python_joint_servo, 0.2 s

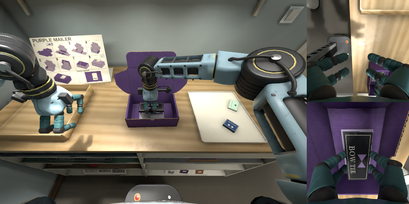R joints 105 8 -110 80 -72 75 65, 484 15 75, 0 0 -100, -100 -3 0, 48, tips 19 -32 130, 19 32 131, -19 32 131, -19 -32 131. L joints 96 78 -72 133 -72 106 57, 330 270 191, 0 0 -100, 100 0 0, 36, tips 19 26 111, 19 -26 111, -19 -26 111, -19 26 111. Torso joints 654. Base. Head 0 49. Camera 132 2 512, 66 0 -75, 0 -100 0
right.servo_j([1.830, 0.140, -1.924, 1.388, -1.253, 1.315, 1.133])
right.gripper.move(0.048)
right.move_thumb(0.019, -0.032, 0.130)
right.move_index(0.019, 0.032, 0.131)
right.move_middle(-0.019, 0.032, 0.131)
right.move_ring(-0.019, -0.032, 0.131)
left.servo_j([1.671, 1.370, -1.253, 2.330, -1.259, 1.853, 1.004])
left.gripper.move(0.036)
left.move_thumb(0.019, 0.026, 0.111)
left.move_index(0.019, -0.026, 0.111)
left.move_middle(-0.019, -0.026, 0.111)
left.move_ring(-0.019, 0.026, 0.111)
torso.move(0.654)
base.move(0.000, 0.000, 0.000)
head.move(0.000, 0.849)

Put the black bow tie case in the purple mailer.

right.servo_j([1.777, 0.133, -1.959, 1.385, -1.295, 1.258, 1.140])
right.gripper.move(0.033)
right.move_thumb(0.019, -0.016, 0.126)
right.move_index(0.019, 0.006, 0.123)
right.move_middle(-0.019, 0.007, 0.123)
right.move_ring(-0.019, -0.007, 0.123)
left.servo_j([1.671, 1.371, -1.252, 2.331, -1.258, 1.853, 1.004])
left.move_thumb(0.019, 0.027, 0.111)
left.move_index(0.019, -0.027, 0.111)
left.move_middle(-0.019, -0.027, 0.111)
left.move_ring(-0.019, 0.026, 0.110)
head.move(-0.002, 0.847)
